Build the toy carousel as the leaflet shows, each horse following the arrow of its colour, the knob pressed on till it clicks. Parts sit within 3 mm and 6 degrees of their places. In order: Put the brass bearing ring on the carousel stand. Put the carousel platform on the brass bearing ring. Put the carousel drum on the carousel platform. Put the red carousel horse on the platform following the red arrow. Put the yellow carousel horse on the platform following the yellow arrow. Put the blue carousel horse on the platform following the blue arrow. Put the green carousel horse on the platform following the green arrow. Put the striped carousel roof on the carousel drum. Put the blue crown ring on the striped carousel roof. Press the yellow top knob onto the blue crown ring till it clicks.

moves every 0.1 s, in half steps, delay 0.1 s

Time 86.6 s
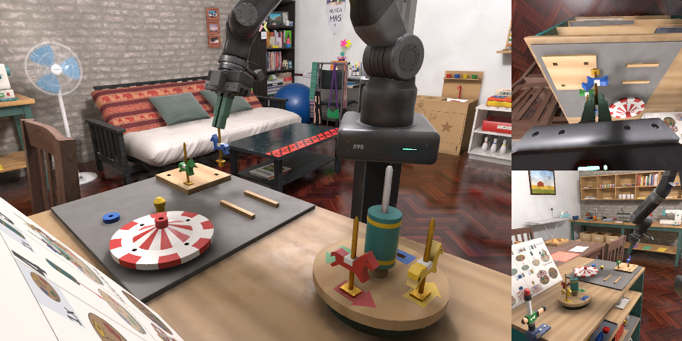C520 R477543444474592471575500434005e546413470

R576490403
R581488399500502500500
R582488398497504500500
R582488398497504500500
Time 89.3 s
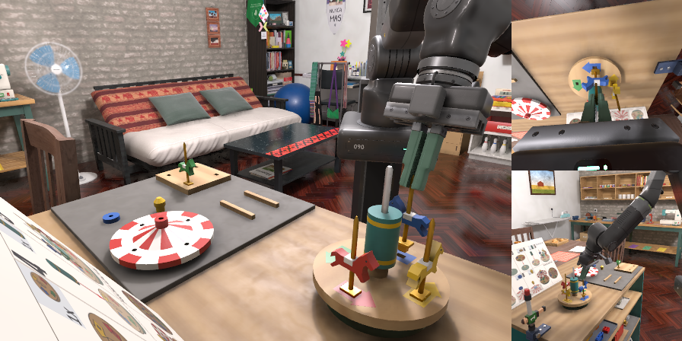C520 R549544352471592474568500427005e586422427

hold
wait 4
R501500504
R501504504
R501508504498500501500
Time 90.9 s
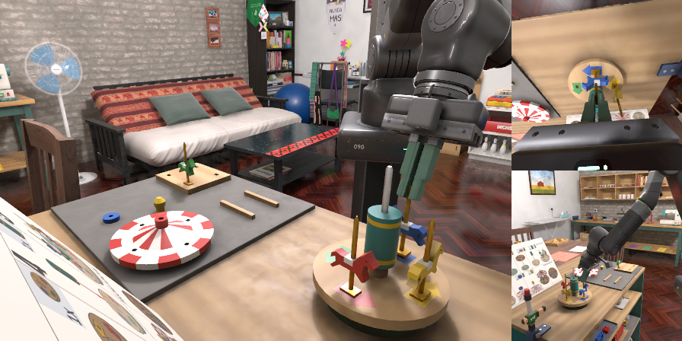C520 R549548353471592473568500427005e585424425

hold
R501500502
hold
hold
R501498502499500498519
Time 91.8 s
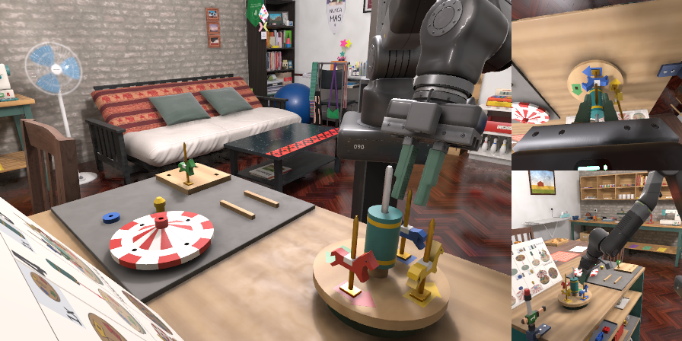C520 R549549353471592473568500427024e585425424

hold
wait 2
R500486503
R500472503
R500452503
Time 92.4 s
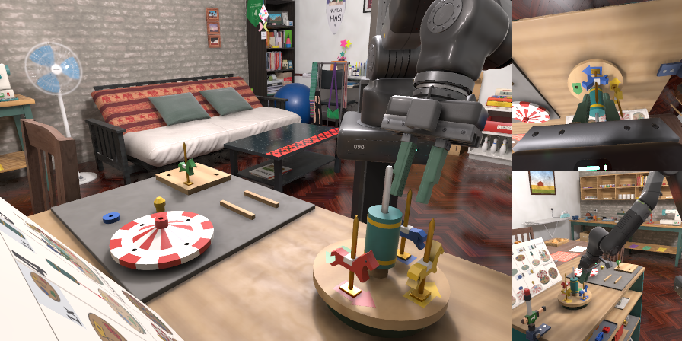C520 R549546353471592473568500427024e586423426

R498440504500500500503
R483436517500496500500
R465442533503488500500
R440468556503480500500
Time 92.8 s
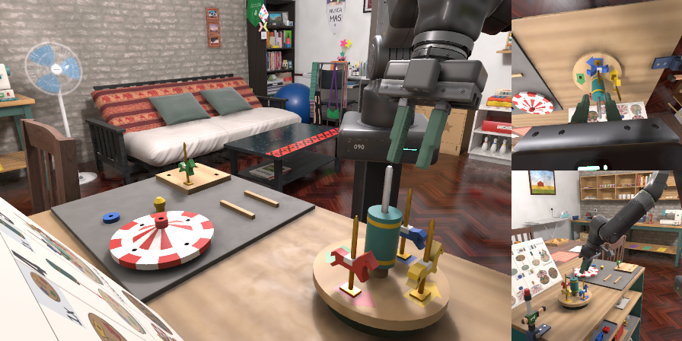C520 R545534356472592472571500430027e585416435

R422494573502476499500
R410506586503472497500
R405506589504470499500
R403506591504470499500
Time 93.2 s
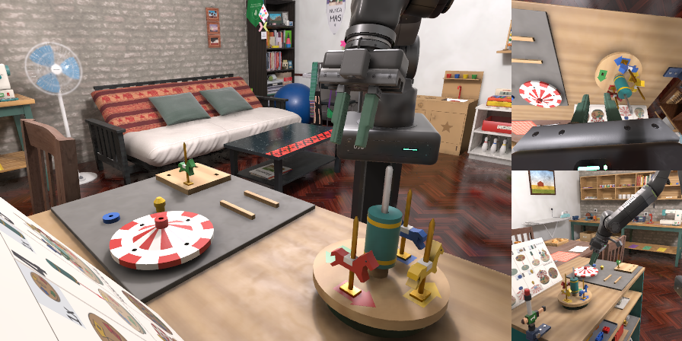C520 R529533371479593469582500443027e578413442

R405508592504468499500
R405508592502468499500
R403506591500468500500
R403506591501468502500
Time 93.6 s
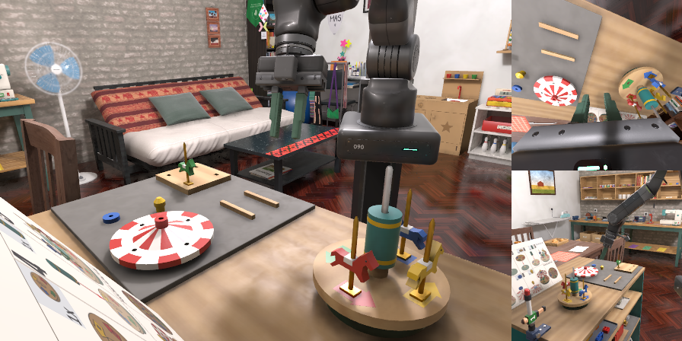C520 R508535391488593466593499464027e565412450

R405508592501468502500
R406508591500468500500
R406506591498468501500
R406508591497470503500
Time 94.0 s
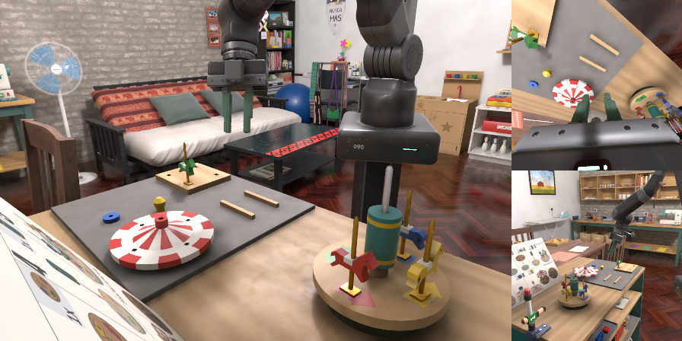C520 R486537410496593464599499487027e550415458

R407508588496470501500
R410506586496470501500
R416506580497472503500
R431508568498476501500
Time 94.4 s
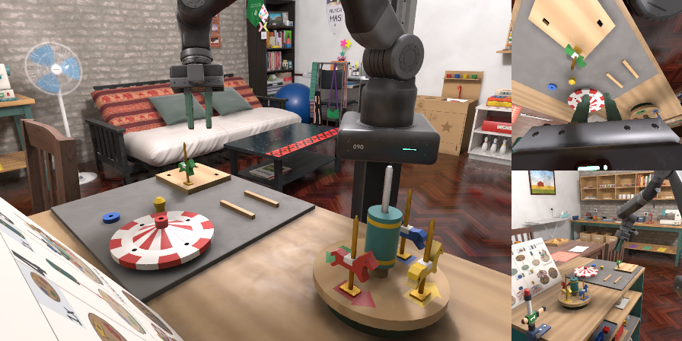C520 R463539431505592460599500512027e530423467

R447514553498482501500
R471518528498490501500
R491518508
R502510499
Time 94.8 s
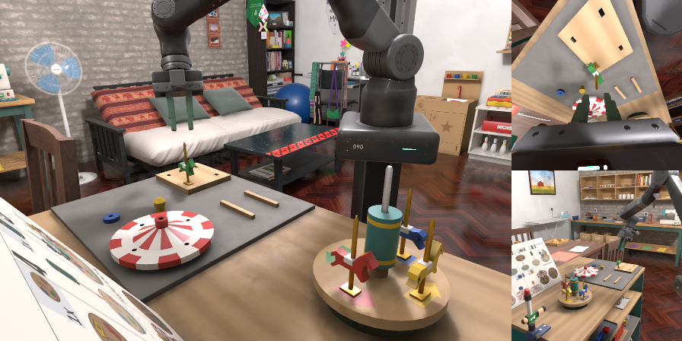C520 R456542438509591460598500521027e523428470

R503504500
hold
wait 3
R504498499
hold
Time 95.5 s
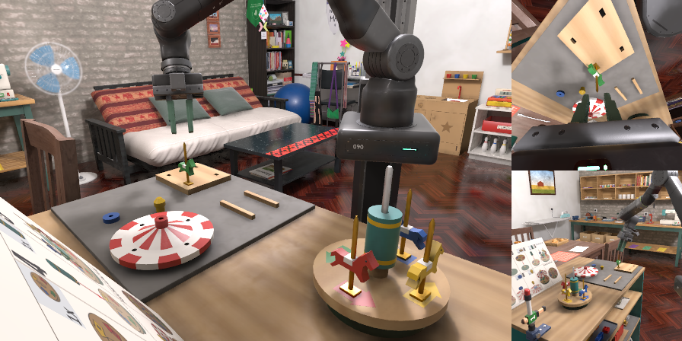C520 R456544438508591460598500521027e522429470

hold
R503498500
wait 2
R503514497
R503530495
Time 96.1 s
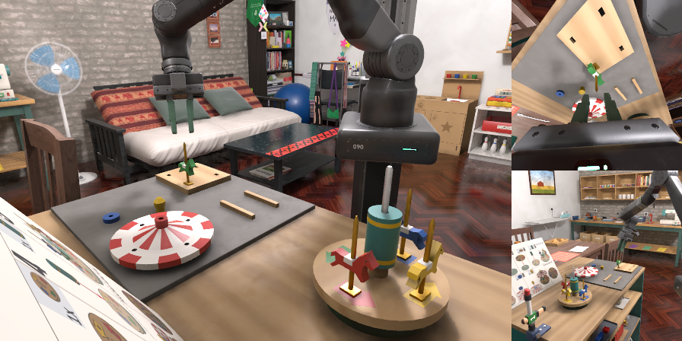C520 R456545438508591460598501521027e522429469

R505534493
R505528493
R503524495
R502518496
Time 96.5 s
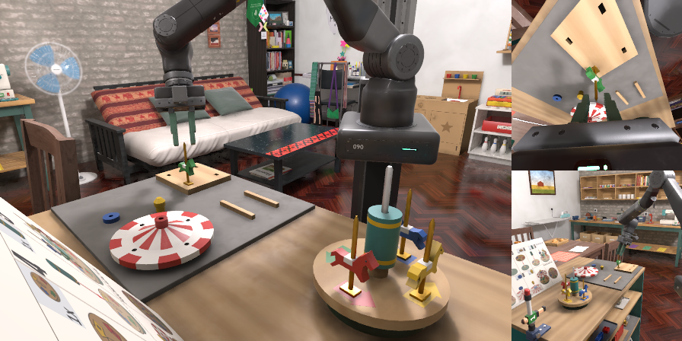C520 R457552436508591460598500521027e519433468

R502510499
R503502500
hold
R503498500502500499473
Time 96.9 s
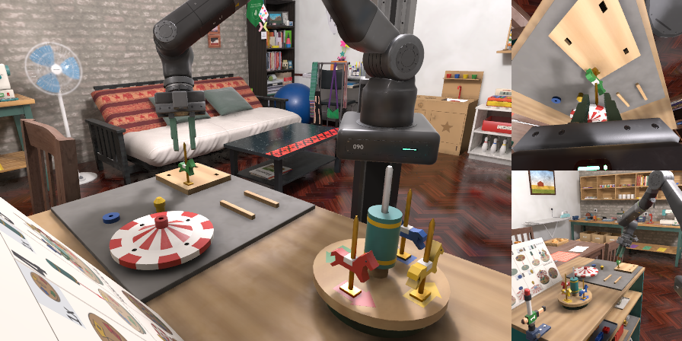C520 R457553436508591460598500521027e518433467

hold
hold
hold
hold
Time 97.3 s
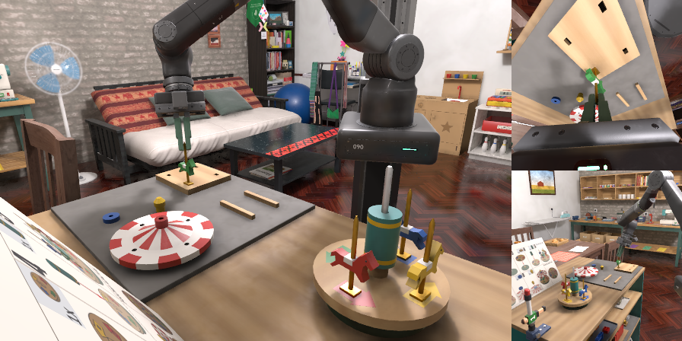C520 R457553436509592461598500521005e518434467

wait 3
R501490502
R501480502
R503468500
R505460496
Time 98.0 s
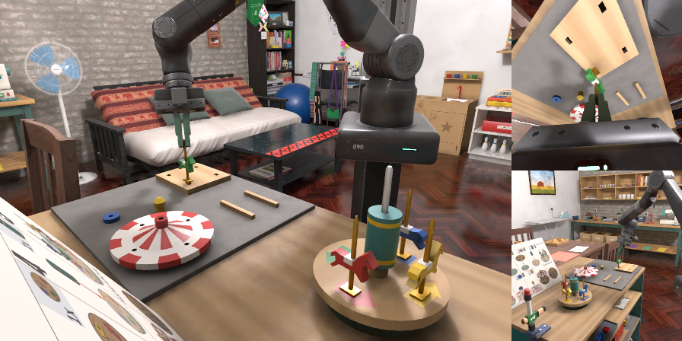C520 R457551436509592461598500521005e519433467

R510462487504506499500
R520470474511514494500
R534482450518526488500
R548492428526538484500
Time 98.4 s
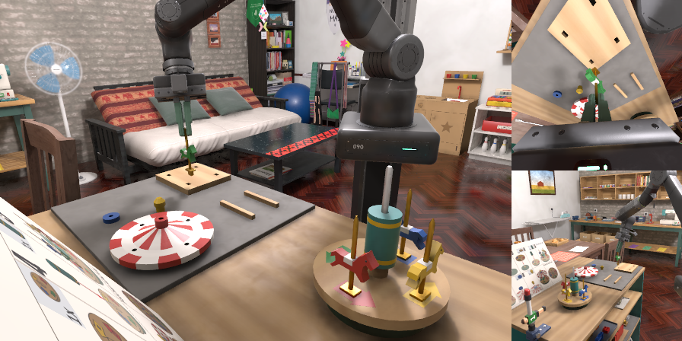C520 R459543432509593465599496513005e524428466

R561496413531548488500
R567492405532554492500
R570488402530558499500
R573486403528560506500
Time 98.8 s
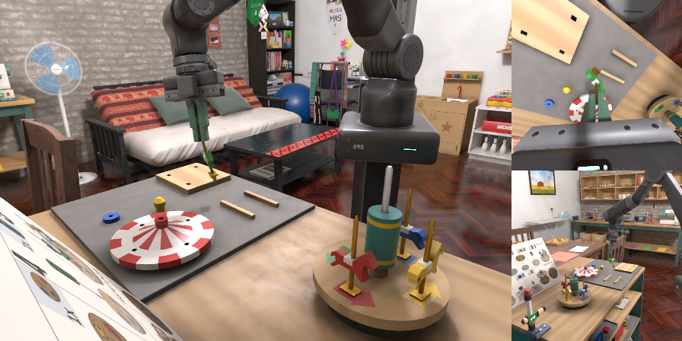C520 R472542412507599484596489475005e534427452

R576482406522560511500
R577480407515558516500
R579478410509556521500
R582476411503556523500
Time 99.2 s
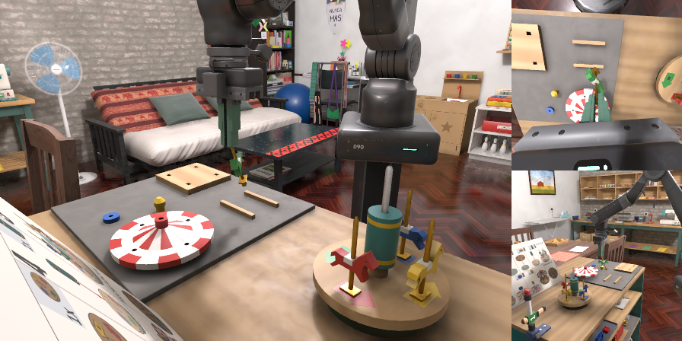C520 R489539391494600500576504435005e548425440

R586472413498554522500
R588472414492552525500
R591470419486548524500
R592470423480546523500
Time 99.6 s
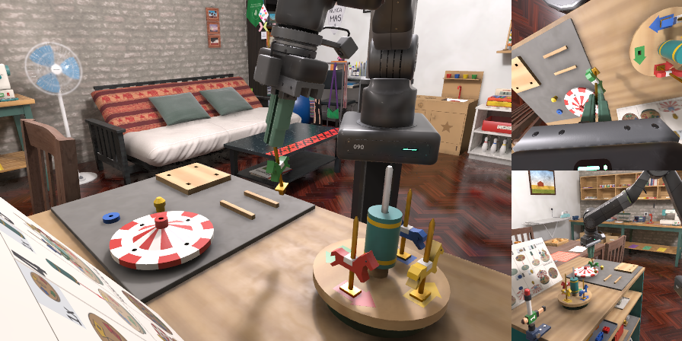C520 R507533372476597503543513411005e564423432

R592474429476542522500
R584486438475538520500
R561520458482526512500
R534554478491512505500
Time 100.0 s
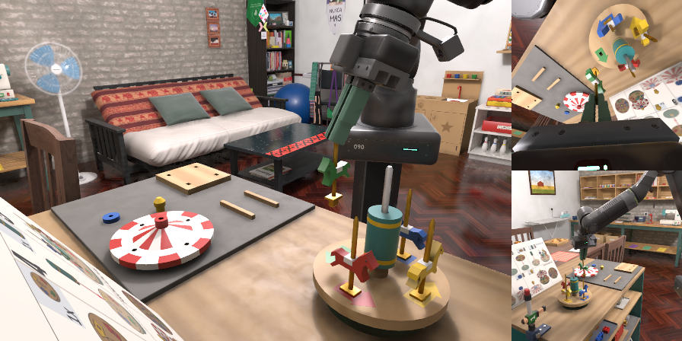C520 R526529357461592497514502401005e578422429

R512562493
R503554500
R500536503
R500522503
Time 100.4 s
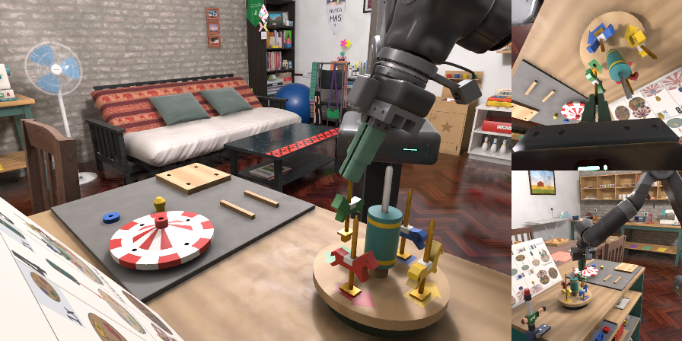C520 R529542355460592496511501401005e579427422

R500510503
hold
hold
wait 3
R498498504
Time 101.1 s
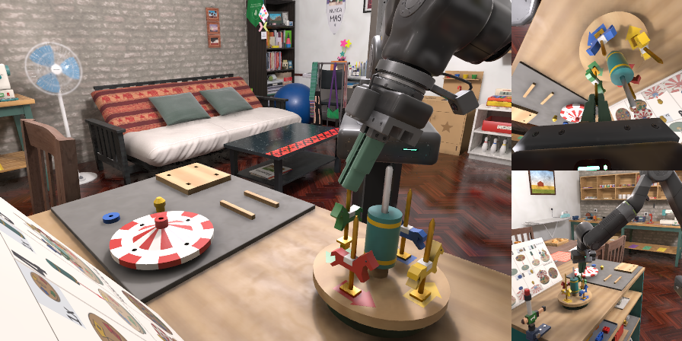C520 R529544355460592496511500401005e579429420

hold
hold
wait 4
R501500502
R501504502498502501500
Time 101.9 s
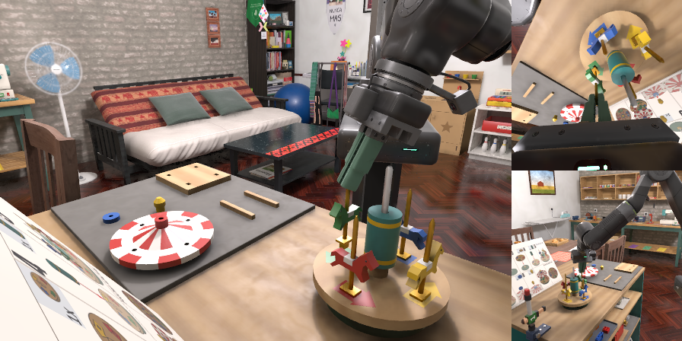C520 R529544355460592496511500401005e578429421

R500506503
R500508503498500501500
R500508503
R501508502
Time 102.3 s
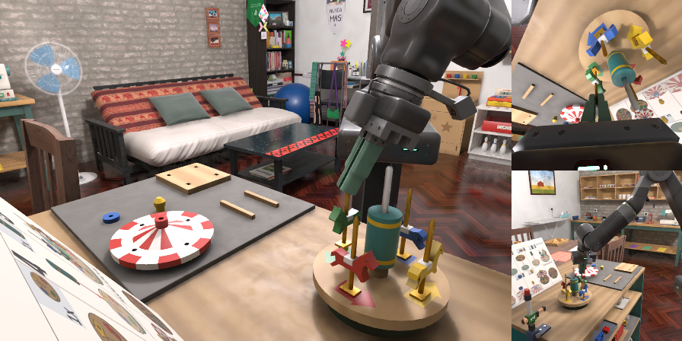C520 R528546355459591495510500401005e578429420

R500508500
R500508500
R501508502
R500508503
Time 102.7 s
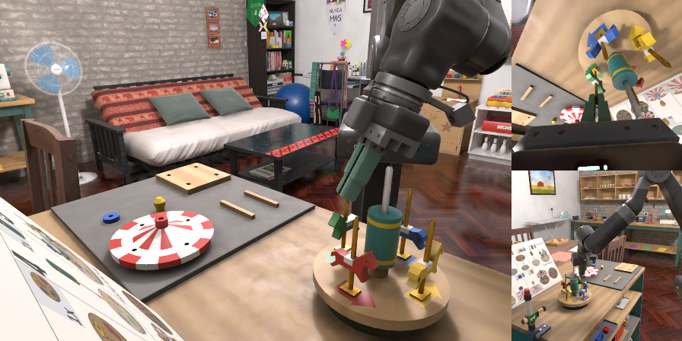C520 R528548355459591496510500401005e578430419

R500506503
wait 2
R501498502
hold
R501498502500500500519
hold
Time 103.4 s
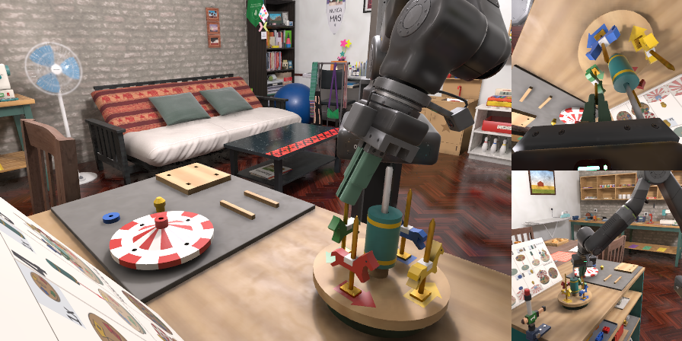C520 R528549355459591495510500401005e578431418

hold
hold
hold
hold
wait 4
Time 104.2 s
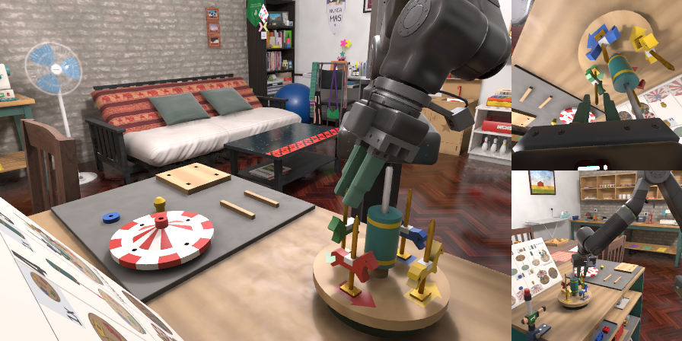C520 R529549355459591495510500401024e578431418

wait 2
R500486503
R497472503500502500520
R487460506497506497500
R470456511491510492500
